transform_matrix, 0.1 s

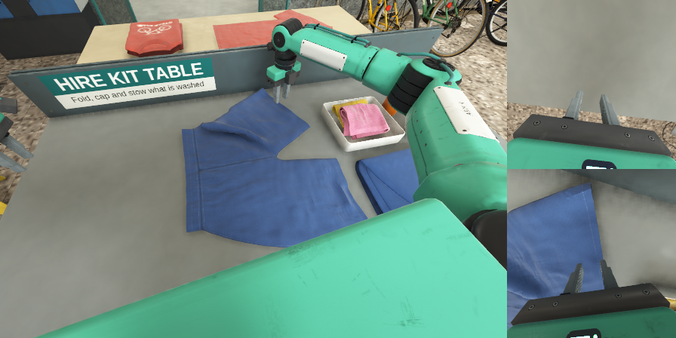R 722 -328 63, -1 -1 -100, 31 -95 0, 33. L 611 425 125, -1 -1 -100, -99 13 1, 34. Base. Camera 125 -22 544, 55 -18 -82, -32 -95 0
right matrix: 0.950 0.312 -0.007 0.722 0.312 -0.950 -0.006 -0.328 -0.008 0.004 -1.000 0.063; gripper: 0.033
left matrix: -0.133 -0.991 -0.006 0.611 -0.991 0.133 -0.010 0.425 0.011 0.005 -1.000 0.125; gripper: 0.034
base: 0.000 0.000 0.000

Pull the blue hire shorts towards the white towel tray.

right matrix: 0.936 0.353 0.001 0.723 0.353 -0.936 -0.009 -0.326 -0.003 0.009 -1.000 0.043
